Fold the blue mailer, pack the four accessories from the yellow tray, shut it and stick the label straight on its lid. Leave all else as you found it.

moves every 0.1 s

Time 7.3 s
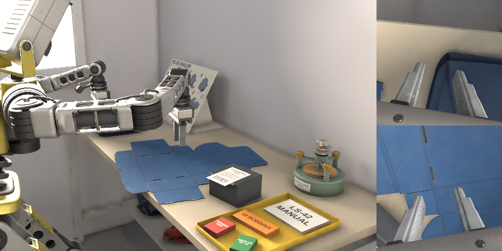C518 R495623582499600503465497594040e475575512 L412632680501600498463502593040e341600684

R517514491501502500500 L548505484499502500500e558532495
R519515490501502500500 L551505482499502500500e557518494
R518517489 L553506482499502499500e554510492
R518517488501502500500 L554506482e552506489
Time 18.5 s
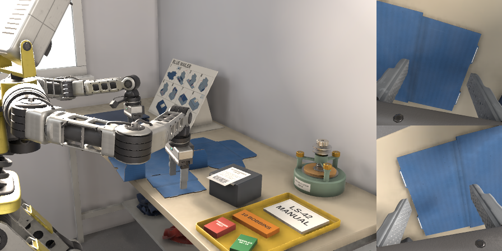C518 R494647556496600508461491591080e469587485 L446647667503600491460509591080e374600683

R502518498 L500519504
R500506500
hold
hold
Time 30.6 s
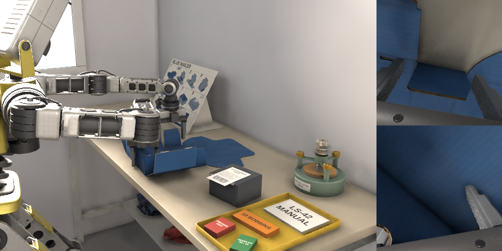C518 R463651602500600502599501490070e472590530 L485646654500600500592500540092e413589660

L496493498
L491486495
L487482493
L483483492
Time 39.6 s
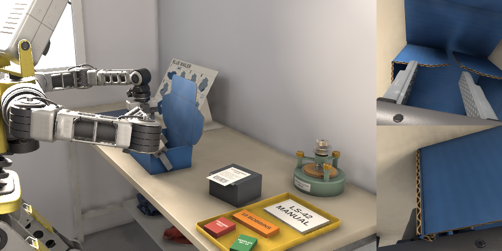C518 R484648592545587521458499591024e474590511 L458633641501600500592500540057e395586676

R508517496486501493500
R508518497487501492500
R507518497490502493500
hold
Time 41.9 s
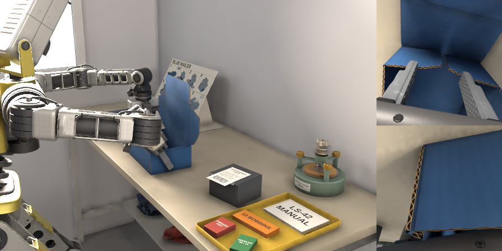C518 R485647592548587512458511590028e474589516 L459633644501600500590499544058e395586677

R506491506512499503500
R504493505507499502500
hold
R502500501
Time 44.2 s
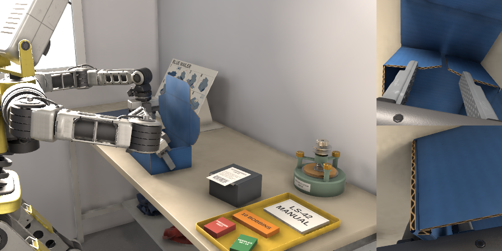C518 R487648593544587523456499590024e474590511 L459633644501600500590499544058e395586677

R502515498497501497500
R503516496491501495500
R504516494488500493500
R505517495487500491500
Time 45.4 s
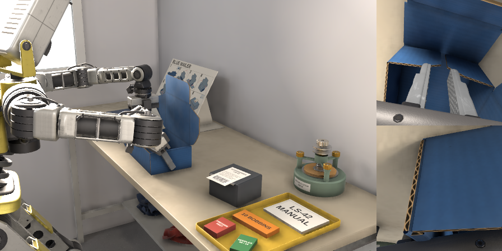C518 R487648592548587511456513589024e474589515 L459630645500600499588500547025e394584677

R502501504512501502500 L490476516492473499500e479491512
R502501503508501501500 L489484520490468499500e475495513
R501502500503501500473 L489487519490467498500
L488490520491468497500
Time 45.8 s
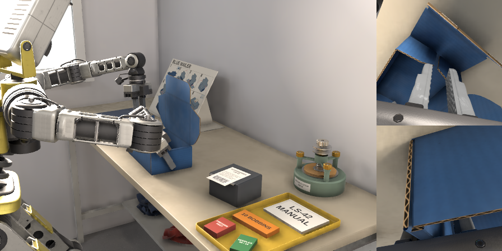C518 R487647593544587521457499590025e474590511 L454619653507599487558507582021e384582683

L487496521491468497500
L486500522491468497500
L486503523491468496500
L486504523492468496500
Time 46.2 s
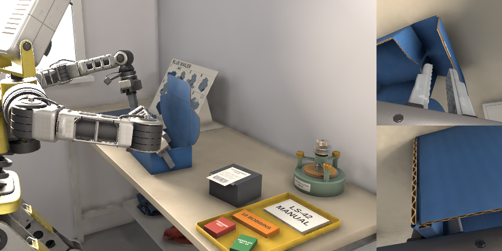C518 R487647593544587521457500590009e474590511 L448618663521596480514517598021e368583687

L486505524493468496500
L485506525493467496500
L485509525492469495500
L484521524491476492500
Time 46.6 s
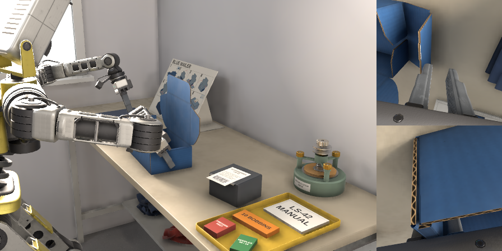C518 R487647593545587521457500590009e474590511 L442621673536592483469529591021e351584688

L483534521491484489514
L489543512489491486500
L498545502487495485525
L512536488485497486500
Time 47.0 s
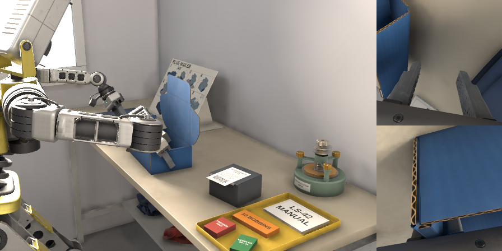C518 R487647593545587521457500591009e474590511 L437638678555580476462550578054e336583685

L524524476485498489500
L530512468487499492500e521512504
L530503466491499494500
L526498467495499496500
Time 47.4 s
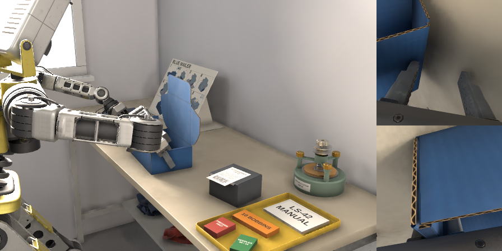C518 R488647593545587521458500591009e474590511 L448643667566566464468568566054e343588687

L519498468498499498504
L515492470501498498500
L513488469503497499500
L513490469505498501500
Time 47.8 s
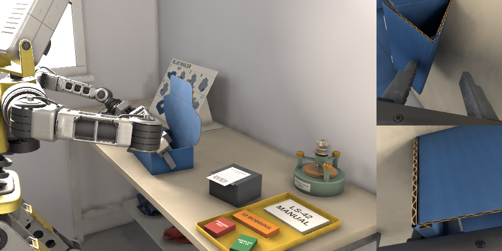C518 R488647592546587519460501591009e474590511 L455637655571562467469570564059e347589687

L514492471506499502504
L517491472506499502500
L519488473506500502500
L513495481511500505500
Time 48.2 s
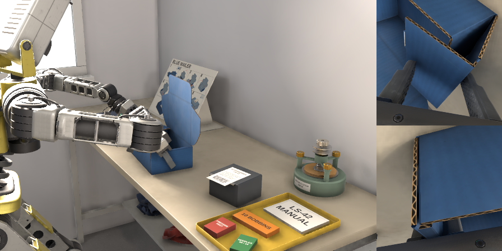C518 R488647593545587521458500591009e474590511 L462633643570566472467564569063e358591687

L506501491517500508496
L502505497520500510500e531496497
L502506500521500510497e534493495
L501508501521499511500
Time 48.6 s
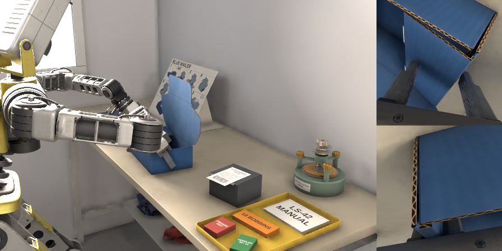C518 R488647593545587521458500591009e474590511 L463634640560580492460538583056e371590686

L500508502521499511495
L499508502521500510500
L499509502520500510495
L499514502512500506500
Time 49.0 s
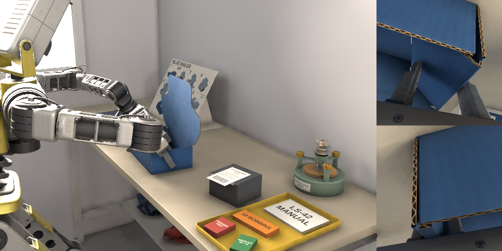C518 R488647593545587521458500591009e474590511 L463637641547586519456505590047e386588681

L499519503504500502490
L497518505501500501492
L497513506500500501490
L497507507500500500486
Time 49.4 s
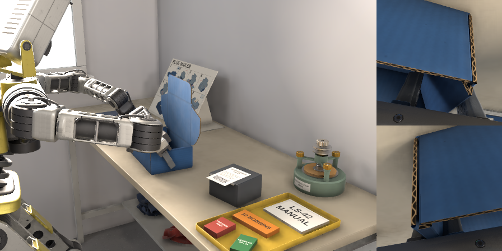C518 R488647593545587521458500591009e474590511 L462643642545586522456500590039e386591681

L496505508500500500463
L497502507
L500501502
hold
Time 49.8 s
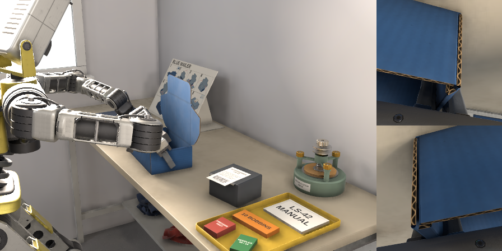C518 R487647593545587521457500590009e474590511 L461644644546586521457500590009e384591682

hold
hold
hold
hold
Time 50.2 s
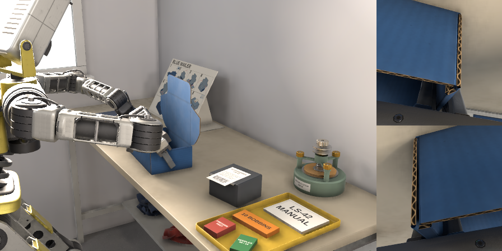C518 R487647593545587521457500590009e474590511 L461644645545586522457500590009e384591682

hold
hold
R499503500500500499517 L502507502500499500508
L504514502
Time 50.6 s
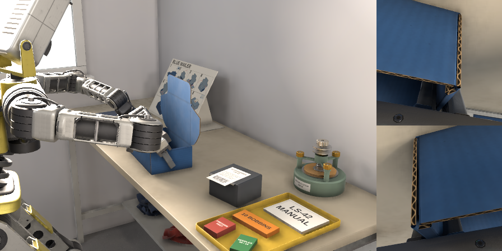C518 R487647593545587521458500591014e474590511 L461644645546586522457500590009e384591682

L505521503500500500500
L504525503499500500508e501507498
R501504500 L503522502499500501500
hold
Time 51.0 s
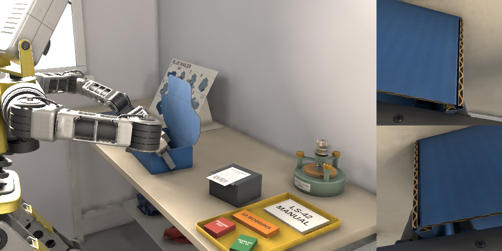C518 R487647593545586521458500591026e474590511 L462647645546586521457500591010e384592681

hold
L502517502500500500514
hold
hold
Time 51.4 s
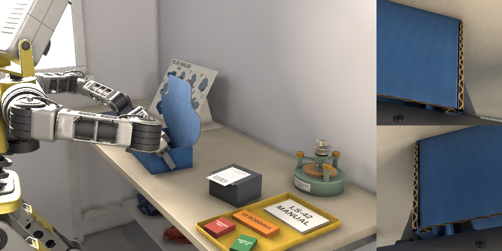C518 R487647593545587521458500591026e474590511 L462648645545587521458500591024e384592681

L502516505506499501500
L501517507512499503500
L501517508514500504500
L501518507513500504500
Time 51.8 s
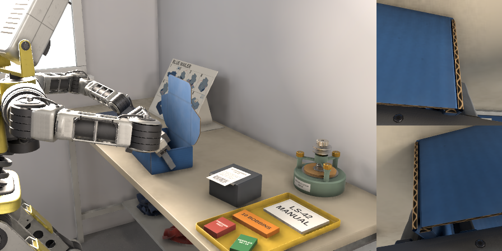C518 R487647593545586521458500591026e474590511 L461648646540586530459488590024e388591680

L502518505510499502500
hold
L501518505
L501518505
hold
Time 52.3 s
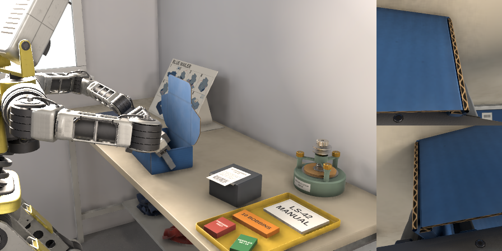C518 R487647593545587521458500591026e474590511 L462648647539586534460482590025e390591679

hold
R495483497500500500500 L502502500493498495500
R488463494500501500500 L501485495484498491500
R482451490500502500500 L493465492489498491503e479488511
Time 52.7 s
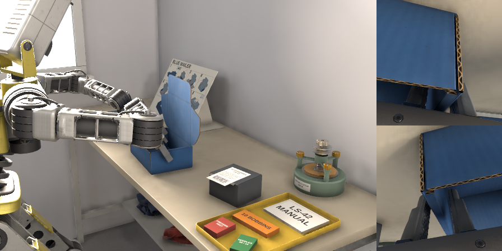C518 R484637592545587521458500591026e474587510 L461644645544587522458499591024e385591681

R480454484500503500540 L481453489497500496506e487478508
R493468469500508502540 L478452494500505501500
R507483454499514503540 L480456503501512506500
R515490447499517504540 L485461514502521511500
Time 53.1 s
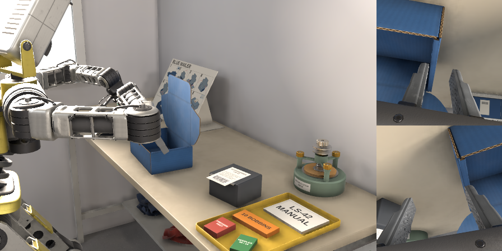C518 R482625576545588514472499596084e474579501 L453624644542589516469497595030e378582685

R517493445499518504540 L488467523502528515500
R517495445499519504511 L491470528501531516500
R516496446499519504500 L491471528501531516500
R517496446500518504500 L490472528502531517500
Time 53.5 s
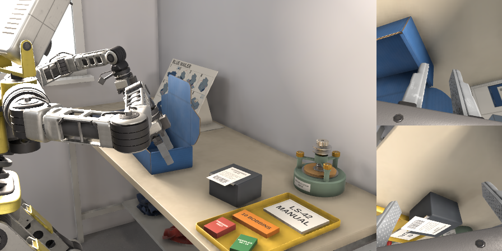C518 R489622553542591501499499600110e469578482 L448611656524597503515493599030e372575686

R517496446500519504500 L490471528502531517500
R516497446500519504500 L491471529502531516500
R516498447501519504500 L491473528502529515500e513480494
R516500446502519504500 L494483517501518510500
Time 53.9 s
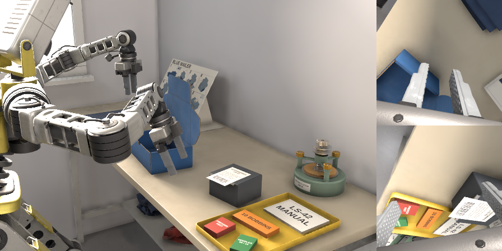C518 R495621532536593493524498597110e459578466 L445600667504600499553499585030e377569685

R516501446502520504500
R516501447501520504500 L500501501501501500500
R516500447501519504500
R515500447502519503500
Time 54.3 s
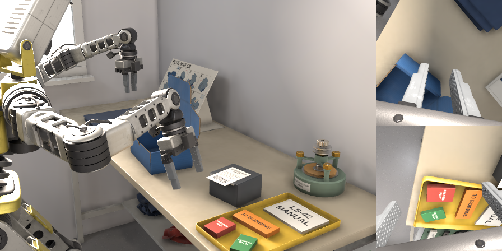C518 R503621506526595486554498584110e450579456 L444599669501600500558500582030e377567684

R515501447502520503500
R516501448502520503500
R516501448502520504500
R515500447502520504500
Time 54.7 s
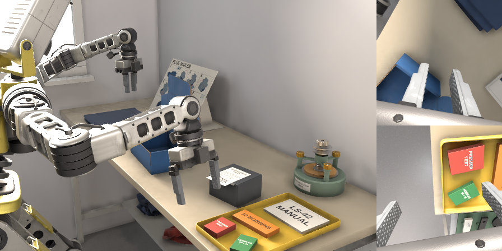C518 R510622483516597483577499564110e444579451 L444599669501600500558500582030e377567684

R514500451502518503500
R509500470501511501500
hold
R501500500499500500500
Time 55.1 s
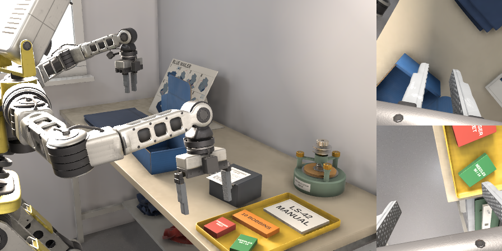C518 R513622473511598483585500553110e443579451 L444599669501600500558500582030e377567684

R500500501
hold
hold
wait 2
R499500500
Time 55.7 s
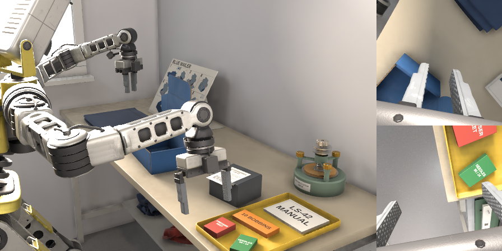C518 R513622473511598482585500553110e443579451 L444599669501600500558500582030e377567684

hold
hold
hold
B502500504
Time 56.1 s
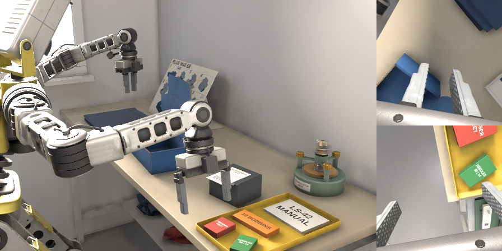C518 R513622473511598482585500553110e443579451 L444599669501600500558500582030e377567684

B507500516
B515501533
R501500502 L500501501 B522501549
R501500503 L499501502 B527501560
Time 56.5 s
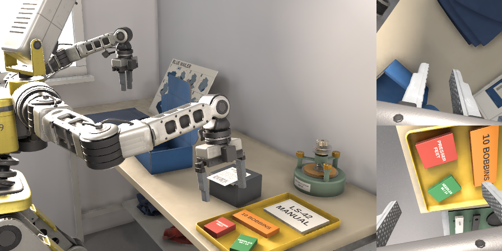C518 R528622493513598484578500562110e457579460 L437599680501600500548500588030e371567687

B529501566
B529502566
B527502561
R500500500 B523501552
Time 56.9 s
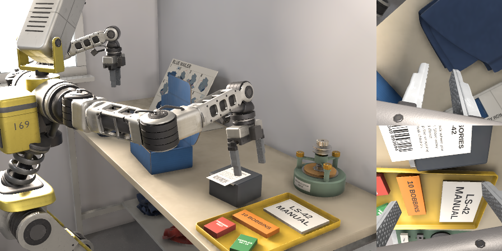C518 R548622531516598486565500576110e485579486 L423599697501600500531500595030e356567692

R500500499 B517501538
B509501520
R499500498 L500500499
R499500497 L501499498
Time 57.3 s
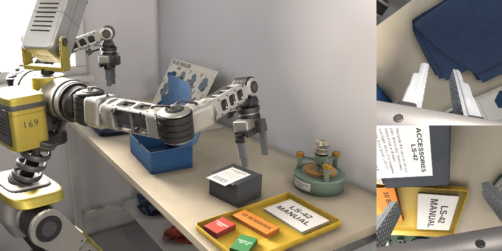C518 R552622542517598487561500579110e494579497 L419599702501600500525500597030e351568693

R500500498
hold
hold
hold
hold
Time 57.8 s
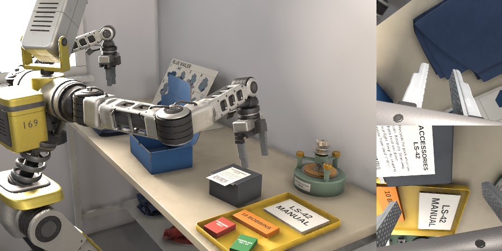C518 R552622542517598487561500579110e494579497 L419599701501600500526500597030e351567693

R514504483501506501500
R527508466502511502500
R533510459502513502500
R533510460502513501500
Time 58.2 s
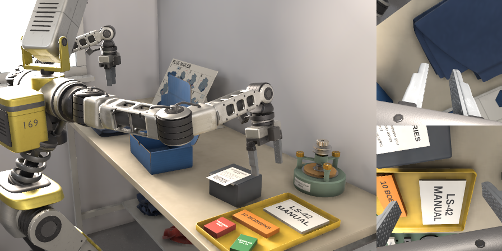C518 R561624530513598487571500571110e495579497 L419598701501600500526500597030e351567693

R533510460502513501500
R532514461501513501500
R526525468501510501500
R519533476501507501500
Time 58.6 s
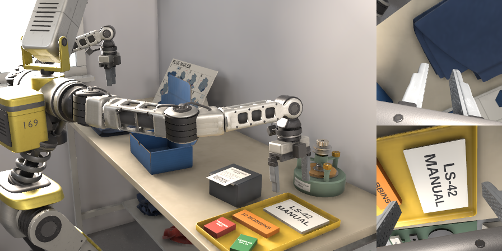C518 R574631515508599488582500557110e499581505 L419599701501600500526500597030e351567693

R510523487500504500500
R503508496
hold
hold
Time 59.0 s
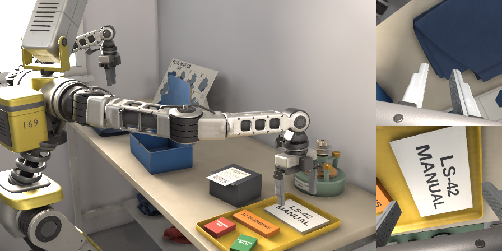C518 R576637511507599488584500554110e501582509 L419599701501600500526500597030e351567693

R501501500
hold
R500509500500501500500
R500525500
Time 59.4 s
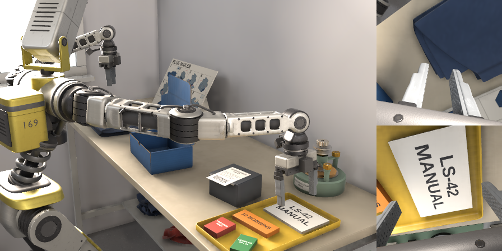C518 R576639511507599488585500553110e501583509 L419599701501600500526500597030e351567693

R500532501500501500500
R500528501
R500518500
hold
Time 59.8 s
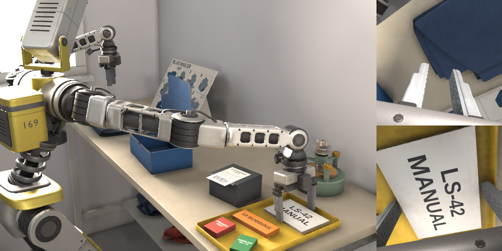C518 R576649511507599488585500552110e501587511 L419599701501600500526500597030e351567693

R500501500
hold
R500500500500500500460
R500500500500500500460
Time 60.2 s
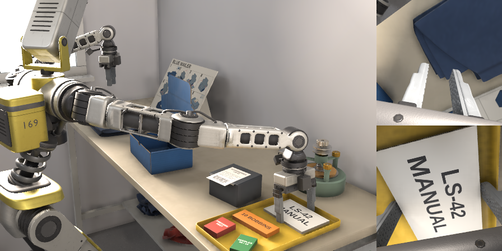C518 R576650511507599488585500553105e501587510 L419599701501600500526500597030e351567693

R500500500500500500490
R500500500500500500490
R500500500500500500490
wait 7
R500500499
hold
hold
hold
R499476500
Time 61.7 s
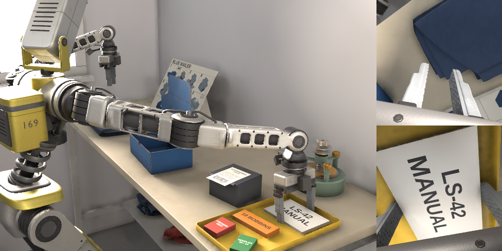C518 R576650511507599488585500552104e501587510 L419599701501600500526500597030e351567693

R498453502
R489447507
R479456515
R468472523500501500500
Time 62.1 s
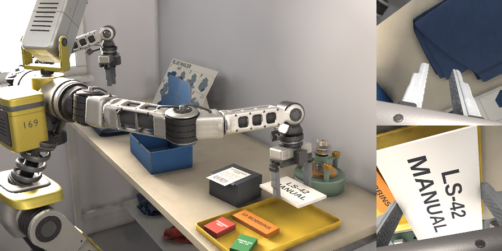C518 R572631514508599488585500553104e498581503 L419599701501600500526500597030e351567693

R459487530500502500500
R454497533
R453499534501501501500
R453500534501502501500
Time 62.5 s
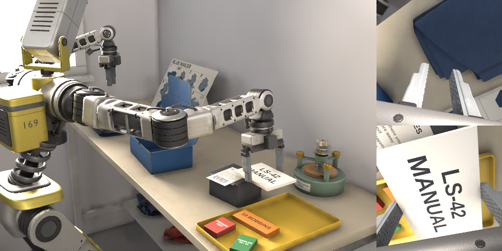C518 R553627528508599488586499551104e491579492 L419599701501600500526500597030e351567693

R453500534
R453500534500501502500
R453500534500501502500
R454500534501502501500
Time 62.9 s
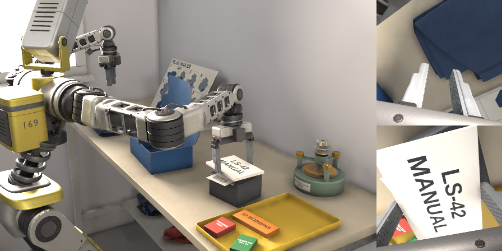C518 R534627542508599487587500549104e489579490 L419599701501600500526500597030e351567693

R454499534
R453499534500501501500
R453500534500501501500
R454500535500502501500e515500520 Le501500500
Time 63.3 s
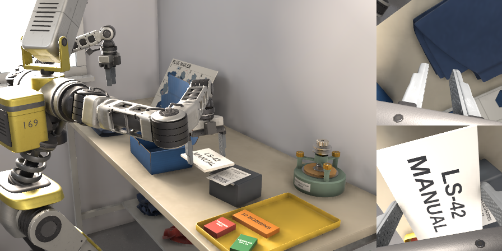C518 R516626555508599487588499548104e492580494 L419599701501600500526500597030e351567693

R454500535
R457500538500501501500
R460501541500501501500
R465501544e522502551 Le501500500
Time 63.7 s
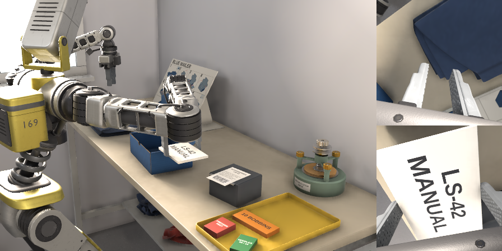C518 R495626573507599487589500545104e501581509 L419599701501600500525500597030e351567693

R470501548501502500500
R475501551
R479502552500501501500e509495561
R481503553500501501500e504491560
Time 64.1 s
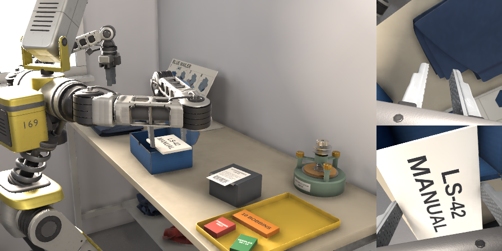C518 R484627594506599487590500544104e507580535 L419598701501600500526500597030e351567693

R482502554501501500500e498488557 Le500501500
R482502553501501500500e493488555
R484501550501501500500e490491549
R490501531
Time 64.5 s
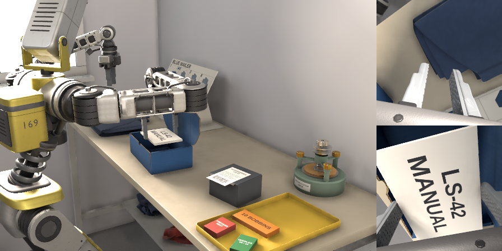C518 R476628617506599487591500542104e505576559 L419599701501600500525500597030e351568693

R497501511
hold
hold
hold
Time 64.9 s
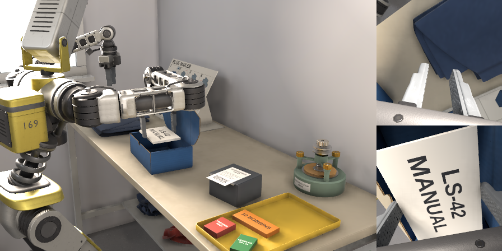C518 R476628619506599487591500542104e504576561 L419599701501600500526500597030e351568693

hold
R501518501
R501537502
R501545502
